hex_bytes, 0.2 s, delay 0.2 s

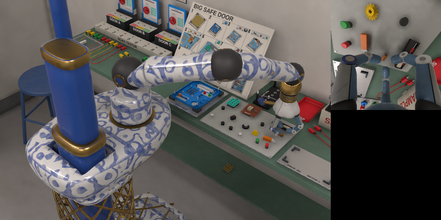R 411 1039 1207, 1 100 0, 79 -1 61, 25, tips 0 -20 133, 18 10 132, -18 10 133. Base. Camera 1061, -1 61 79, 100 2 0

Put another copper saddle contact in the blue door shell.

7FC7F185981880D839DDB8007F180580C8058187F47F880B800800800
